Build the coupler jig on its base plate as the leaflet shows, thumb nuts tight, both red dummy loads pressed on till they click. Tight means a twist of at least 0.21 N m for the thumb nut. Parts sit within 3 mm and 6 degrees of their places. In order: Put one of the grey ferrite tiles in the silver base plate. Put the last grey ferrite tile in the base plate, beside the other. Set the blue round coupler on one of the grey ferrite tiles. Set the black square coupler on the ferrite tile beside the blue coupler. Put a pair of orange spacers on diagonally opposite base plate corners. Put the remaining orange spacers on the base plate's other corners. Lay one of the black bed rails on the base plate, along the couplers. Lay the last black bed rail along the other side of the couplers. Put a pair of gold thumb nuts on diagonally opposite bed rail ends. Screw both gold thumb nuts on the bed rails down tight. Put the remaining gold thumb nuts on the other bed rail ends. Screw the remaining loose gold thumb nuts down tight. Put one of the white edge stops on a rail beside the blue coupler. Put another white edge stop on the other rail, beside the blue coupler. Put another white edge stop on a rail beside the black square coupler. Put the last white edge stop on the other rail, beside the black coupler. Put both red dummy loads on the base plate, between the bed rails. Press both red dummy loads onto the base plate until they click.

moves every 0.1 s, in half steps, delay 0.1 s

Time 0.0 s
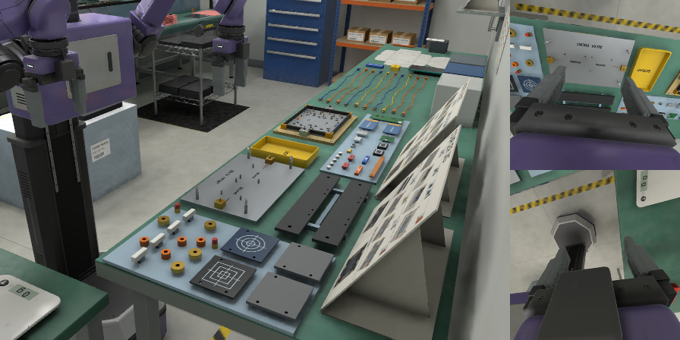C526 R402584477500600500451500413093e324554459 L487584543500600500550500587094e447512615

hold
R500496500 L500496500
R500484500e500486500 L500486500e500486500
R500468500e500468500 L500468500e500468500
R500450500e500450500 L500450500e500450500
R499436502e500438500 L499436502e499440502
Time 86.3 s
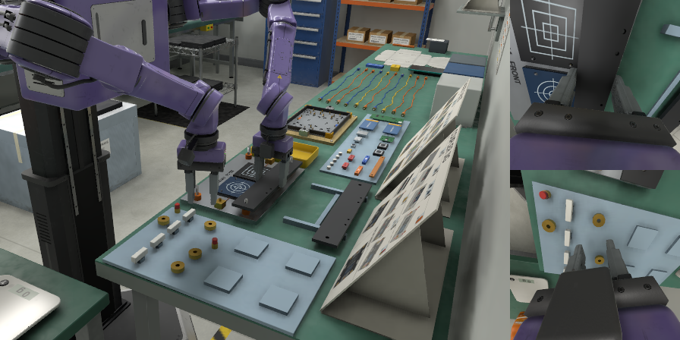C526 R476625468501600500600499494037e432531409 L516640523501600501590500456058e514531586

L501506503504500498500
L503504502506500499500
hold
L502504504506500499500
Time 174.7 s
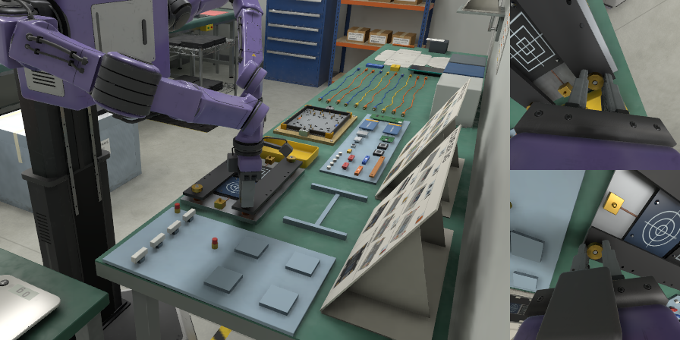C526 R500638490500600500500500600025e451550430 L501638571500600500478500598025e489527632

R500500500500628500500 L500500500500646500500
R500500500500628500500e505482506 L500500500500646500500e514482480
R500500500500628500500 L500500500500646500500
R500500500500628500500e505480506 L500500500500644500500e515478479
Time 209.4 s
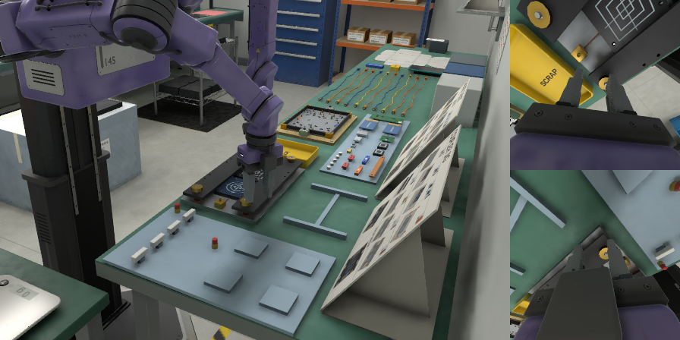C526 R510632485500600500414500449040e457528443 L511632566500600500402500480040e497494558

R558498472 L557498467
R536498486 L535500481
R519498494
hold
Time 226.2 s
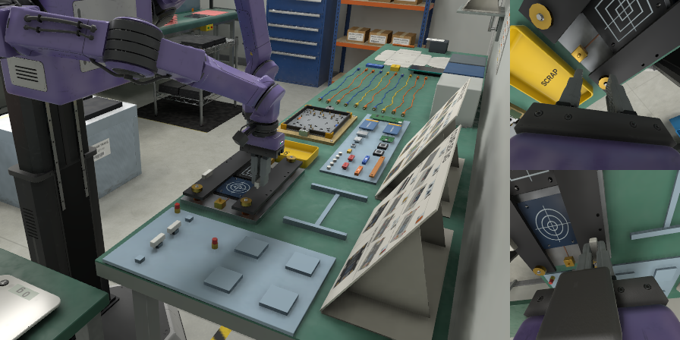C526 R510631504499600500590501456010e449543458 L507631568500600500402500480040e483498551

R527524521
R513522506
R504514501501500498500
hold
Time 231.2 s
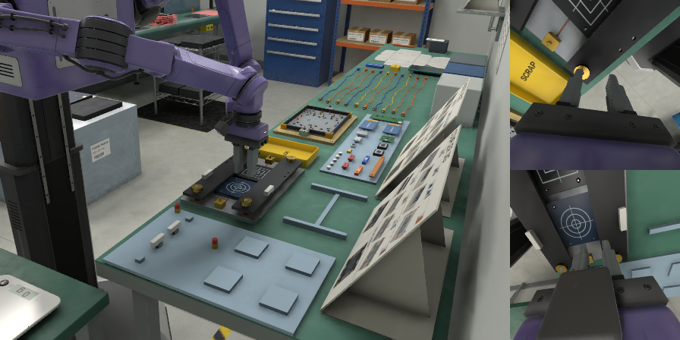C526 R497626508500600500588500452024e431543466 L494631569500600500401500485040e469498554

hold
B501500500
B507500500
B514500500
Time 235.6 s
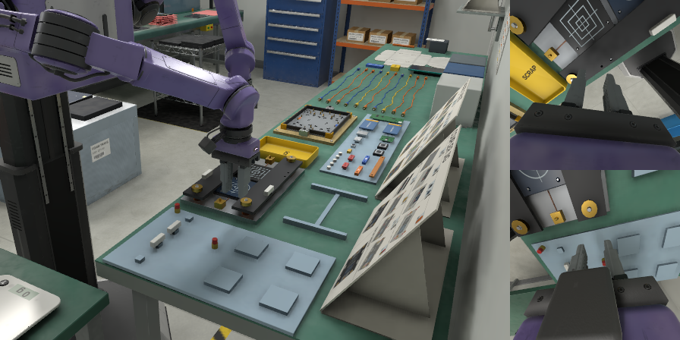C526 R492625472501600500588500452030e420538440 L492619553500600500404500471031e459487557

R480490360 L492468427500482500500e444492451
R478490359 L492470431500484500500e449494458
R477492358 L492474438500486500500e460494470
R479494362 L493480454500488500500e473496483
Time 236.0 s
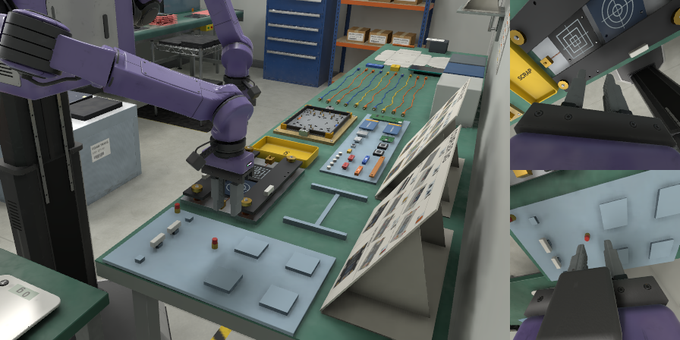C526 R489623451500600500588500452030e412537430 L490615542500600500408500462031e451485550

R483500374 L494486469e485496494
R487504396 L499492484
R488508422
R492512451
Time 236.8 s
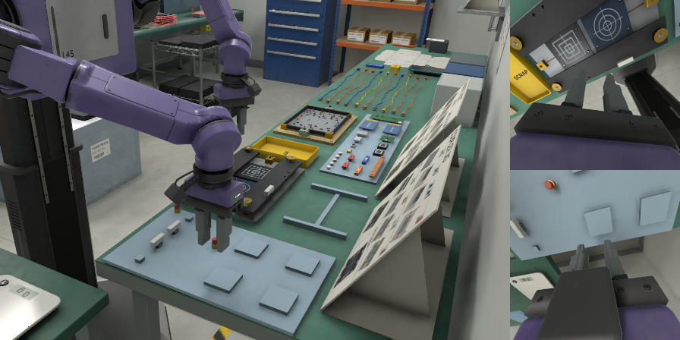C526 R485625427500600500588500452030e407540425 L490612537500600500409500458031e449485550

hold
hold
L498500499
L501504488497498498500
L502512465491492496500
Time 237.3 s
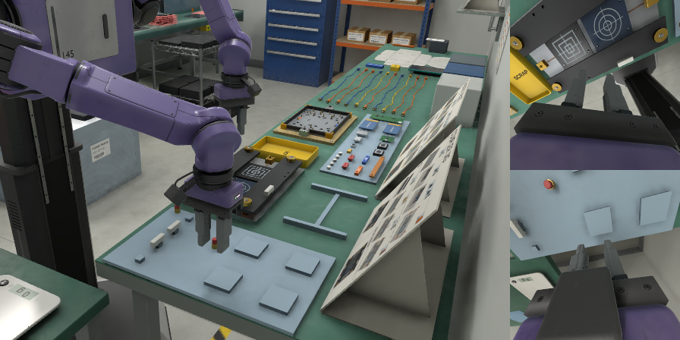C526 R485625426500600500588500452030e407540425 L490612537500600500409500458031e449485550

L502522431483486493500
L500532391472476491500
L496538354464466489500
R500500500 L491538323454452490500
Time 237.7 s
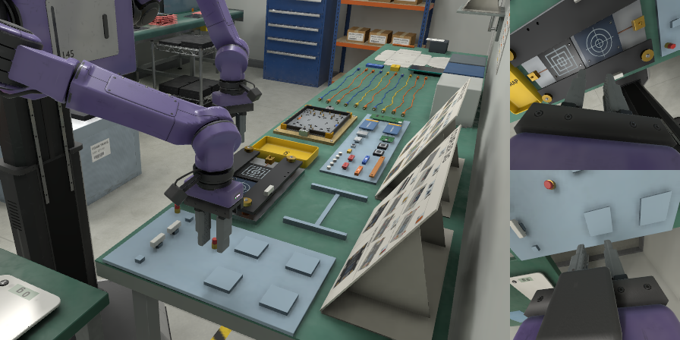C526 R485625427500600500588500452030e407540425 L490617523505599488414498449031e452488548

L484532302448438491500
L478524293445420496500
L471512295443406502500
L467502312446390511500e567572498
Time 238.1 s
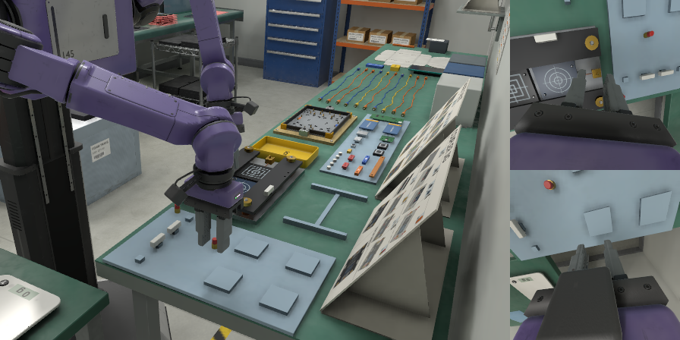C526 R485625427500600500588500452030e407540425 L487621496515594468434486426031e457494545

L463494339452378520500e569580502
L459490372462370530500e565586501
L453490409476368539500e559588502
L444492444487370547500e550588501
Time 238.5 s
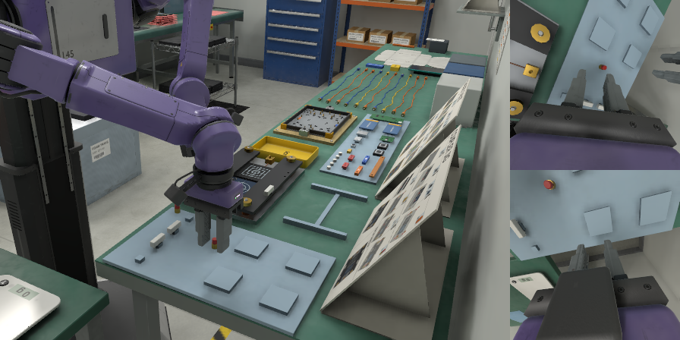C526 R485625427500600500588500452030e407540425 L480621469531587462502459409031e468509544

L436494473499376550500e541582504
L429492494510388553500e532576503
L428490509519404554500e527570504
L431486516522420552500e523564506
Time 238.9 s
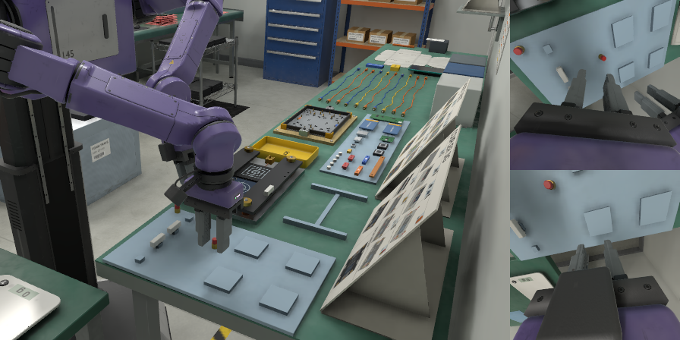C526 R485625427500600500588500452030e407540425 L470619466523596482566471430031e474521544

L439484518521436546500e518556505
L450484516520452538500e514548505
L462486513515466527500e508530503
L477490509510480517500e504520501
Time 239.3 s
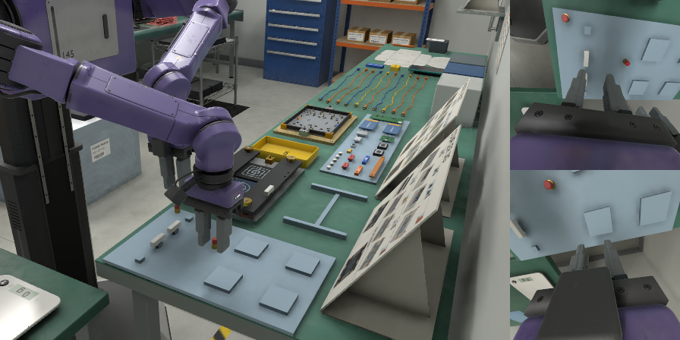C526 R485625427500600500588500452030e407540425 L461617469504600497588495453031e476529545

L488494504506490509500
hold
hold
hold
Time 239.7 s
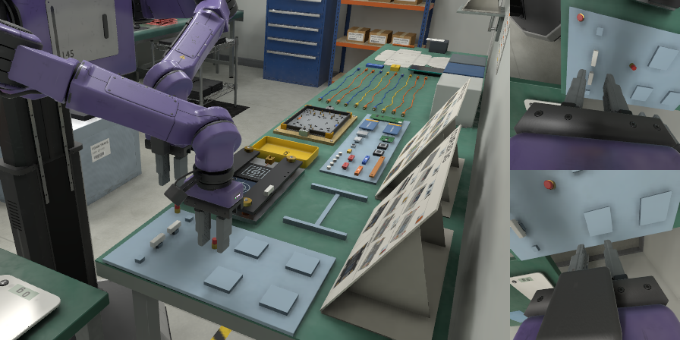C526 R485625427500600500588500452030e407540425 L460616469500600500590500457031e477530545

L500512500
L500524500
L500550500
L500570500500502500500
L500582500e495552489
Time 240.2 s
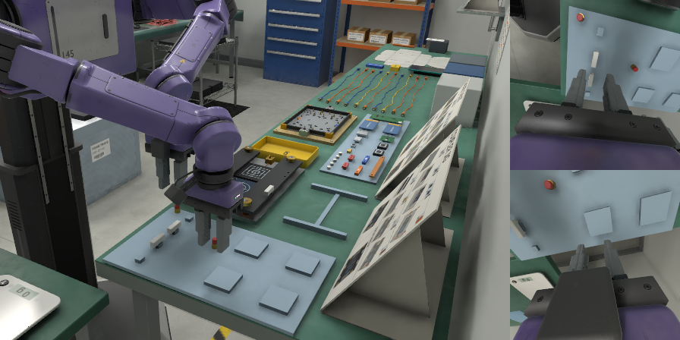C526 R485625427500600500588500452030e407540425 L460621469500600500590500457031e476533544

L499582502
L499564502
L499544502
hold
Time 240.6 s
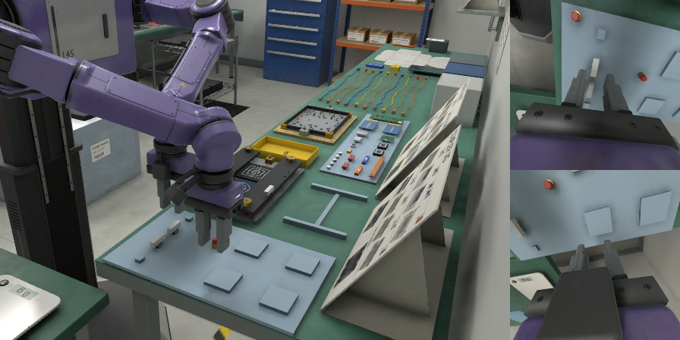C526 R485625427500600500588500452030e407539425 L460633469500600500590500456031e475540542

hold
hold
L500500500
hold
hold
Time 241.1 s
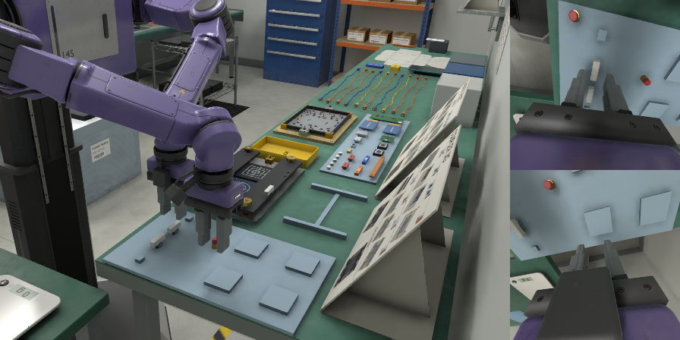C526 R485625427500600500588500452030e407540425 L460635469500600500590500456031e475541542

L500512500
L500524500
L500540500500502500500
L498546499
L500540500
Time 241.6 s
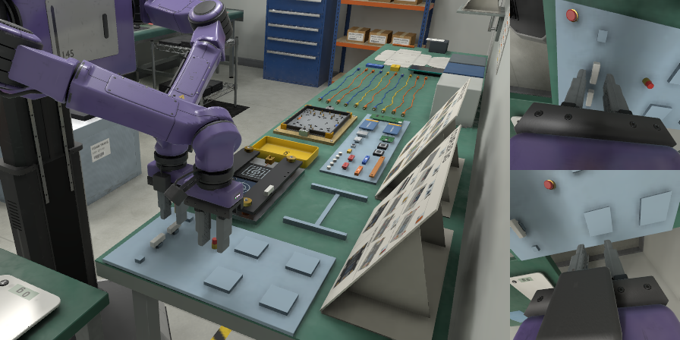C526 R485625427500600500588500452030e407540425 L460639469500600500590500455031e474544541

L500532500
hold
hold
hold
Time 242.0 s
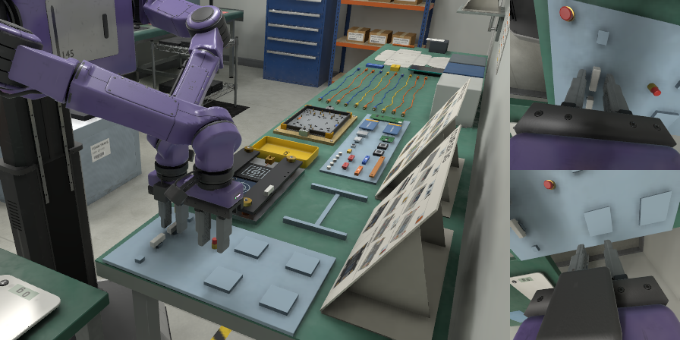C526 R485625427500600500588500452030e407539425 L460643469500600500589500455031e473546540

L500500500498500499469
Le504506505
L500500500
hold
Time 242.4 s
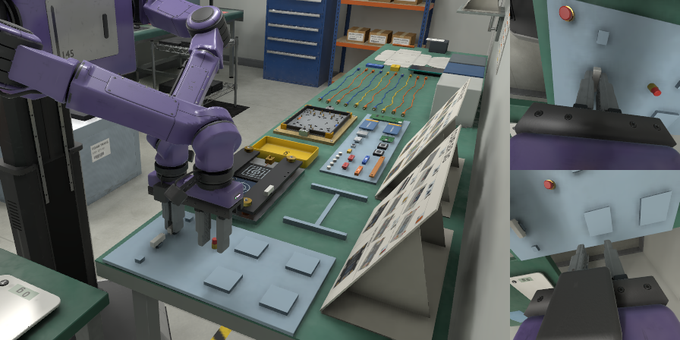C526 R485625427500600500588500452030e407540425 L460643469500600500589500455011e473547541

hold
L500492500
L500480500
L501460503
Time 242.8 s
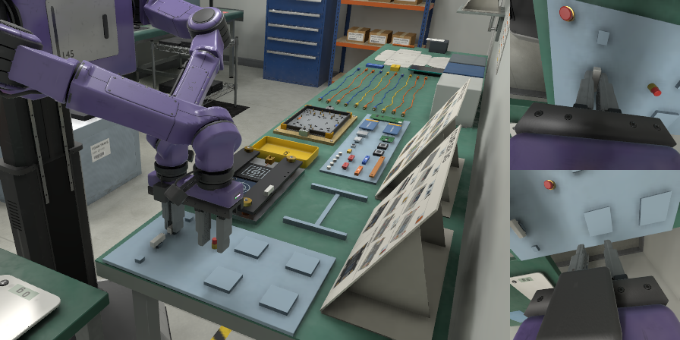C526 R485625427500600500588500452030e407540425 L460643469500600499589499455011e473546541

L501444506
L506434523
L511436544e534448543
L523452576502500501500e547450569
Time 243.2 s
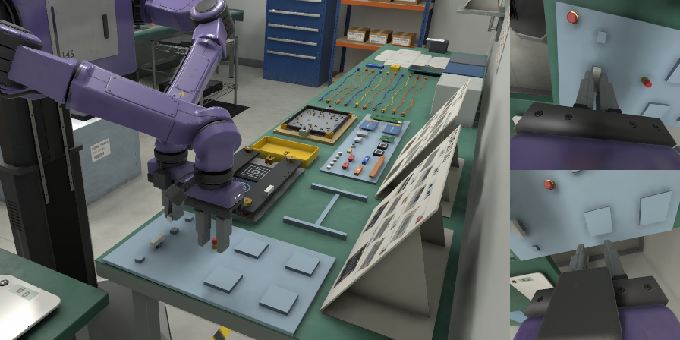C526 R485625426500600500588500452030e407540425 L460635470501600499589499455011e475541543

L532470605e554456588
L539484627e555458606
L543494639e551464616
L543498646502498501500e546472627
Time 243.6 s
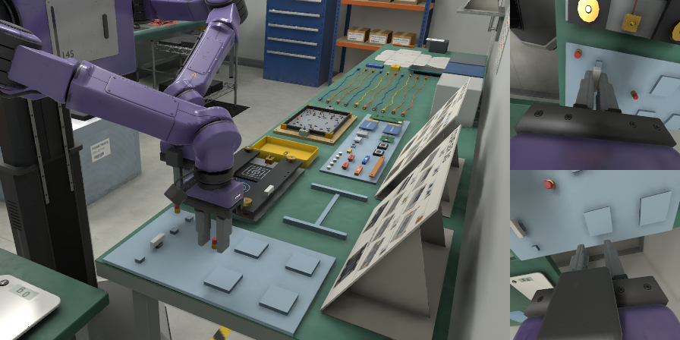C526 R485625427500600500588500452030e407540425 L465630486500600499589499455011e483533554

L543500649
L545502650
L545502650e517482638
L543502649e508488644
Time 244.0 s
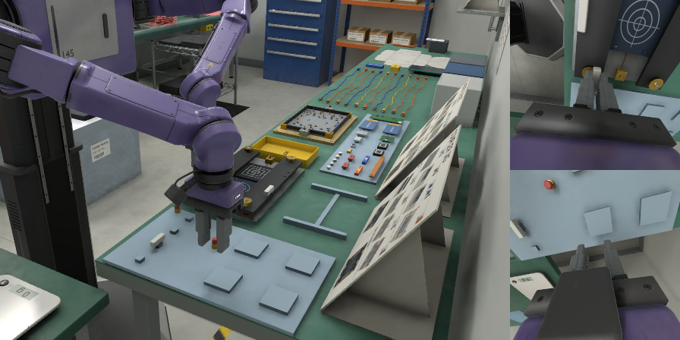C526 R485625427500600500588500452030e407540425 L473630511500600499590499456011e491528580

L543502649e497494649
L543502649e485498652
L544502647e472502653
L541506638e463508645
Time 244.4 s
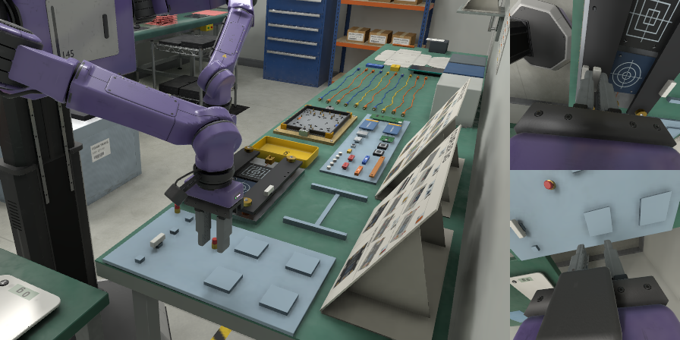C526 R485625427500600500588500452030e407540425 L481630534500600499590499456011e489527604

L536512624e459516627
L528522597
L519528571
L510528541
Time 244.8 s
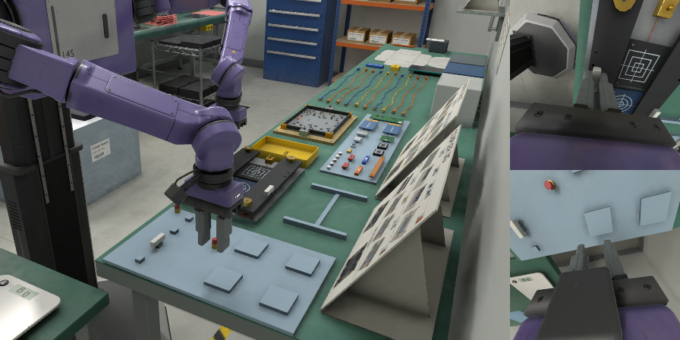C526 R485625427500600500588500452030e407540425 L486632551500600499590500456011e484530621

L506524519
hold
hold
hold
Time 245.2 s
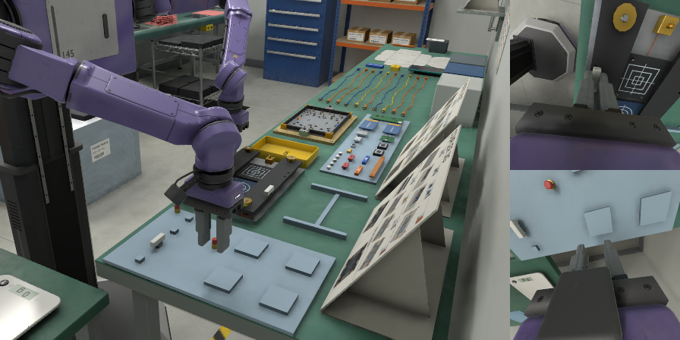C526 R485625427500600500588500452030e407540425 L487635554500600500590500456011e483531622

hold
L499500502
L497504501
L497506501500498500500
L497510501
L499510502
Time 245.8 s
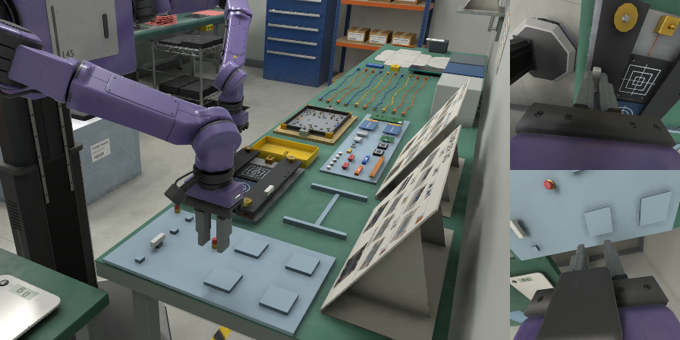C526 R485625427500600500588500452030e407540425 L486636554500600500590500456011e484531622

L499512502
L500512500
L500514500
L500512500
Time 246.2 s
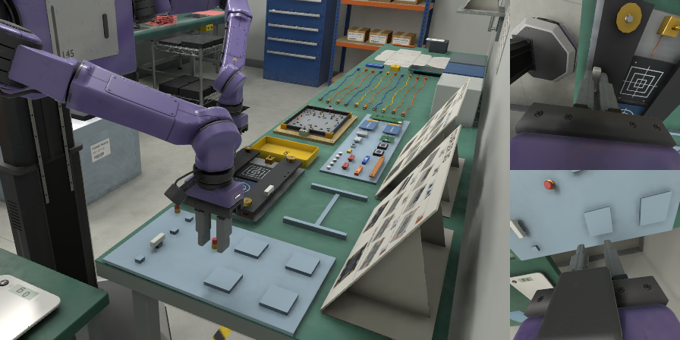C526 R485625427500600500588500452030e407540425 L486638554500600500590500457011e484532621

L500510500
hold
hold
hold
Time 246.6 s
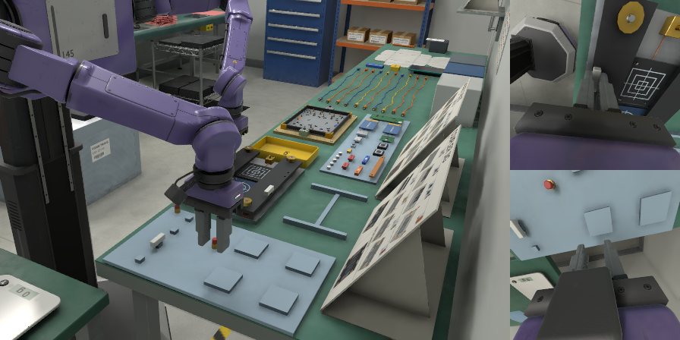C526 R485625427500600500588500452030e407539425 L486639554500600500590500457011e484532620

hold
L500502500500500500514
hold
hold
hold
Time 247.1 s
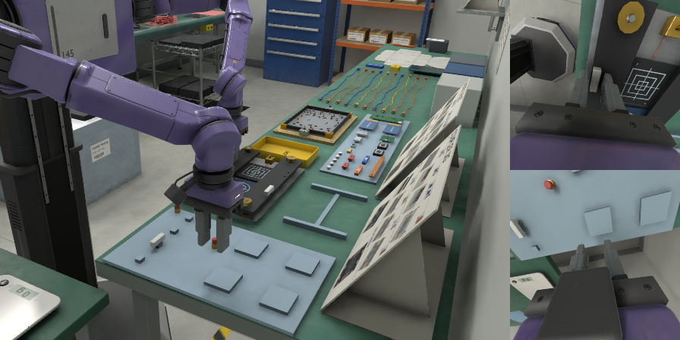C526 R485625427500600500588500452030e407540425 L486639554500600500590500457025e485532620

L500496500
L499488502
L498478496
L493468485
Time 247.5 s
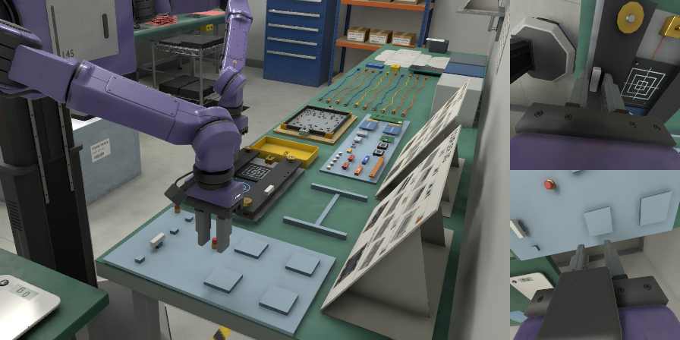C526 R485625427500600500588500452030e407540425 L486638554500600500590500457025e484532621

L488462465500500500506
L480462440e519480452
L473470413e529484423
L464482390e535490393
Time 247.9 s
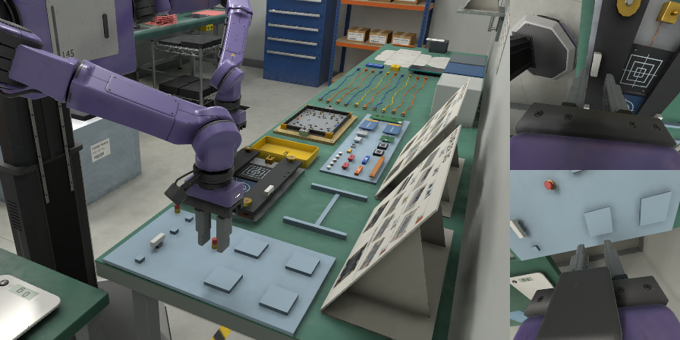C526 R485625427500600500588500452030e407540425 L484632546500600500590500457031e486529615

L458492374e534494366
L455498367e527498358
L453500363e517504356
L453500363e506510361
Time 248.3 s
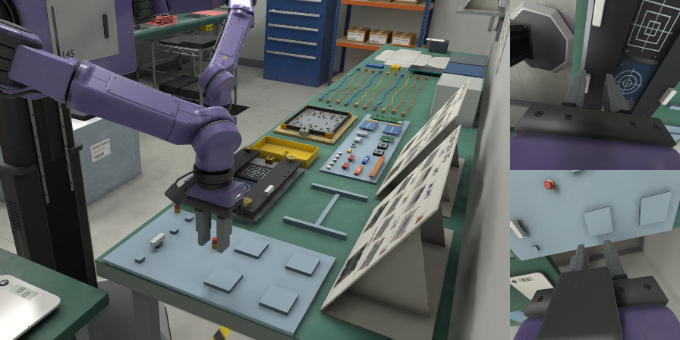C526 R485625427500600500588500452030e407540425 L477631527500600501590500457031e491528594

L453500363e497516367
L454498362
L454498362
L454500362e470524377
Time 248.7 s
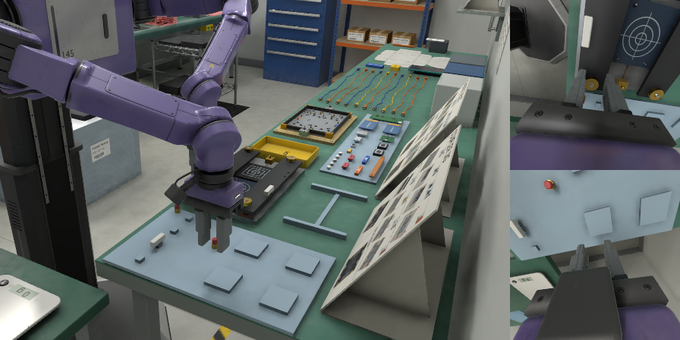C526 R485625427500600500588500452030e407539425 L471631508500600501590500457031e490529578

L456500363e462530382
L456500363e455532386
L456498363497502501500e448536392
L455498364e440538393
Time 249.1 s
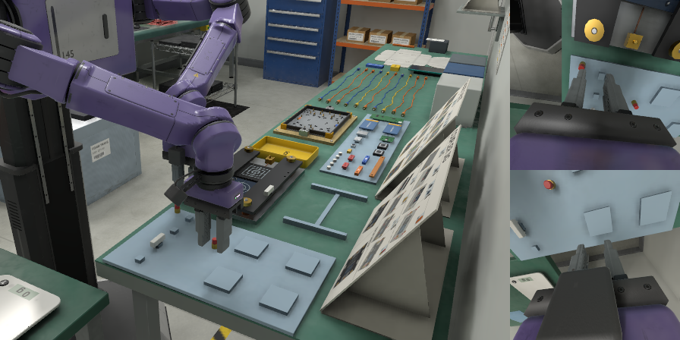C526 R485625427500600500588500452030e407540425 L463631484500600501590500456031e483535554

L457500366e431538399
L459502372e425542405
L465508388498500499500e424542416
L472512410e432540433
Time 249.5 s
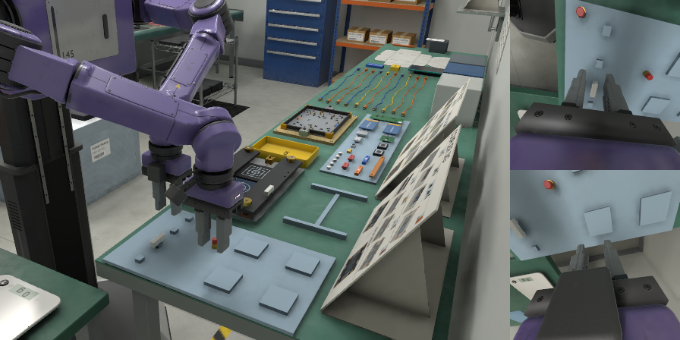C526 R485625427500600500588500452030e407540425 L456632466499600500590501456031e474539542

L483514437e446536451
L492516463
L500514483
hold
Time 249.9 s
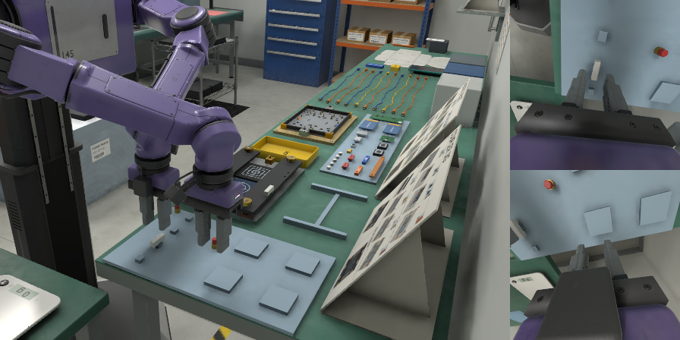C526 R485625427500600500588500452030e407540425 L453634456500600500590500456031e464546532

hold
hold
hold
L500512500
L500524500
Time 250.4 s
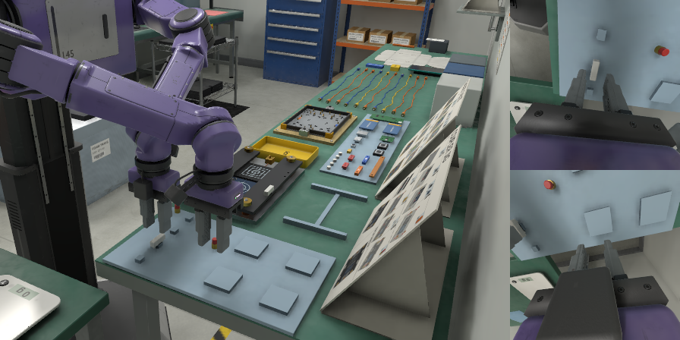C526 R485625427500600500588500452030e407540425 L453635456500600500590500456031e464547532

L499538502
L499544502
L499540502
L500532500
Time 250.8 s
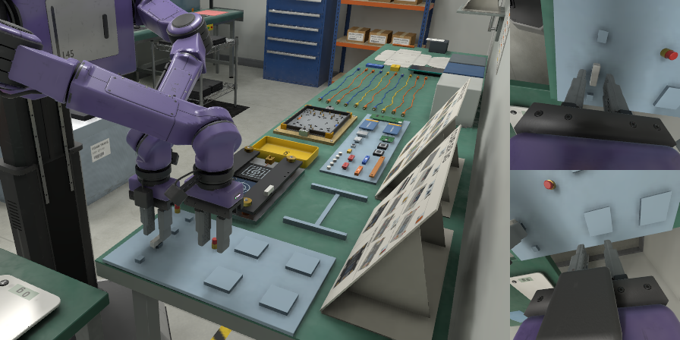C526 R485625427500600500588500452030e407540425 L453641456500600500590500456031e462550531

hold
L500508500
hold
L500502500500500500469
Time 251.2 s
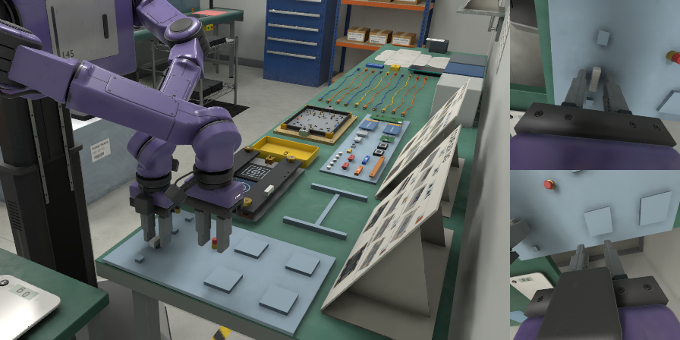C526 R485625427500600500588500452030e407540425 L453643456500600500590500456031e461552531

hold
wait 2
L499498502
L499492502
L500482500
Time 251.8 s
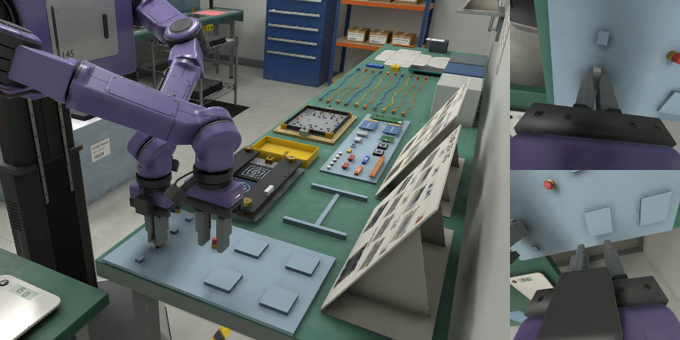C526 R485625427500600500588500452030e407540425 L453643456500600500590500456011e461552531

L502464501
L504446505e522468510
L514436515
L527434531
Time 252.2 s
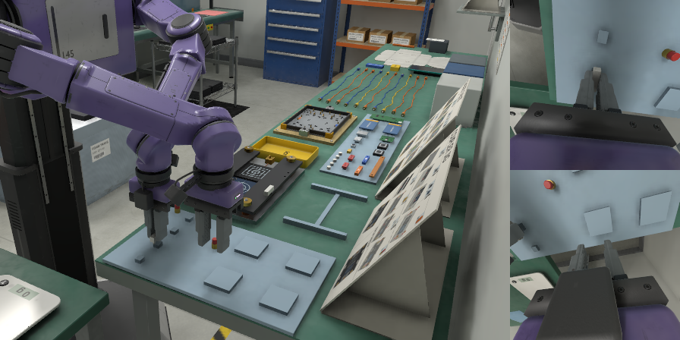C526 R485625427500600500588500452030e407540425 L453638456500600500590500456011e464547532

L549450553
L568466574e568458564
L585482592e574468580
L594492604e575478595
